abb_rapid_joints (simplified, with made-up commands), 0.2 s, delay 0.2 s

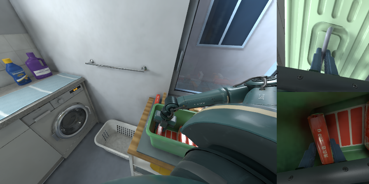R joints 57 91 -88 130 -112 60 99, 294 -351 99, 9 7 -99, -81 -57 -12, 36. L joints 135 99 -118 112 -98 96 -57, 364 500 299, 23 9 -97, -92 -32 -24, 9. Torso joints 484. Base. Camera 101 -51 608, 66 -47 -58, -58 -82 0
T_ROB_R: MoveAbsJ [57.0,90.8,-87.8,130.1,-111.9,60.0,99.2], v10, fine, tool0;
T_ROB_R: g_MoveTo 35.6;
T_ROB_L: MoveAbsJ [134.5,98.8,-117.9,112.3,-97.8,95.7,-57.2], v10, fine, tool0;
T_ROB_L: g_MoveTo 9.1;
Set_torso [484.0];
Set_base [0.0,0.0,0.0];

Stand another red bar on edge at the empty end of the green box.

T_ROB_R: MoveAbsJ [57.0,90.8,-87.8,130.0,-111.9,60.0,99.2], v10, fine, tool0;
T_ROB_R: g_MoveTo 50.6;
T_ROB_L: MoveAbsJ [134.6,98.8,-117.8,112.3,-97.8,95.8,-57.2], v10, fine, tool0;
T_ROB_L: g_MoveTo 0.0;
Set_base [0.0,-0.1,0.0];
